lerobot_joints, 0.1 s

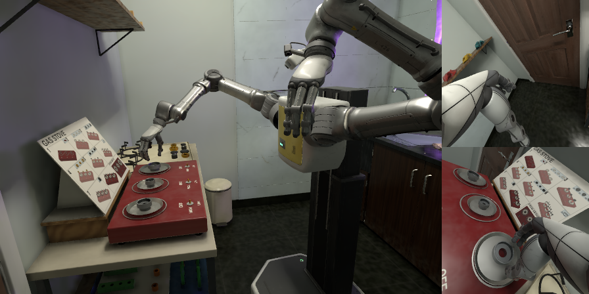R joints 104 72 -112 108 89 -29 26, 693 -258 142, 0 0 -100, 83 56 0, 54, tips 13 16 134, 26 87 136, 7 86 135, -11 43 71. L joints 110 120 -62 117 -88 111 -120, 343 481 406, 0 0 -100, -71 -70 0, 104, tips 9 10 133, 25 -112 135, 6 -113 135, -11 -113 131. Torso joints 657. Base. Camera 643 1016 535, -21 -94 -28, -97 23 -4
{"right_j1.pos": 104.5, "right_j2.pos": 71.8, "right_j3.pos": -112.5, "right_j4.pos": 108.3, "right_j5.pos": 89.3, "right_j6.pos": -29.1, "right_j7.pos": 26.0, "right_grip.pos": 52, "right_thumb_x.pos": 12.9, "right_thumb_y.pos": 15.9, "right_thumb_z.pos": 133.8, "right_index_x.pos": 25.6, "right_index_y.pos": 86.6, "right_index_z.pos": 135.5, "right_middle_x.pos": 7.3, "right_middle_y.pos": 85.9, "right_middle_z.pos": 135.4, "right_ring_x.pos": -10.7, "right_ring_y.pos": 43.3, "right_ring_z.pos": 71.3, "left_j1.pos": 110.0, "left_j2.pos": 120.1, "left_j3.pos": -62.5, "left_j4.pos": 117.1, "left_j5.pos": -88.4, "left_j6.pos": 111.0, "left_j7.pos": -120.4, "left_grip.pos": 100, "left_thumb_x.pos": 8.8, "left_thumb_y.pos": 9.9, "left_thumb_z.pos": 133.1, "left_index_x.pos": 24.9, "left_index_y.pos": -112.5, "left_index_z.pos": 134.8, "left_middle_x.pos": 6.5, "left_middle_y.pos": -112.6, "left_middle_z.pos": 135.3, "left_ring_x.pos": -11.4, "left_ring_y.pos": -113.2, "left_ring_z.pos": 131.3, "t1.pos": 656.6, "forward.pos": 0.0, "left.pos": 0.0, "turn_left.pos": 0.0}

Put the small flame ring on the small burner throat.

{"right_j1.pos": 105.7, "right_j2.pos": 77.4, "right_j3.pos": -113.9, "right_j4.pos": 109.0, "right_j5.pos": 91.4, "right_j6.pos": -30.4, "right_j7.pos": 23.7, "right_grip.pos": 46, "right_thumb_x.pos": 12.9, "right_thumb_y.pos": 14.9, "right_thumb_z.pos": 133.8, "right_index_x.pos": 25.6, "right_index_y.pos": 84.6, "right_index_z.pos": 135.5, "right_middle_x.pos": 7.2, "right_middle_y.pos": 83.8, "right_middle_z.pos": 135.4, "right_ring_x.pos": -10.7, "right_ring_y.pos": 43.7, "right_ring_z.pos": 70.6, "left_j1.pos": 110.0, "left_j2.pos": 120.1, "left_j3.pos": -62.4, "left_j4.pos": 117.1, "left_j5.pos": -88.4, "left_j6.pos": 111.0, "left_j7.pos": -120.3, "left_grip.pos": 100, "left_thumb_x.pos": 8.8, "left_thumb_y.pos": 9.9, "left_thumb_z.pos": 133.1, "left_index_x.pos": 24.9, "left_index_y.pos": -112.5, "left_index_z.pos": 134.8, "left_middle_x.pos": 6.5, "left_middle_y.pos": -112.6, "left_middle_z.pos": 135.3, "left_ring_x.pos": -11.4, "left_ring_y.pos": -113.2, "left_ring_z.pos": 131.3, "t1.pos": 656.5, "forward.pos": -0.1, "left.pos": -0.2, "turn_left.pos": 0.0}
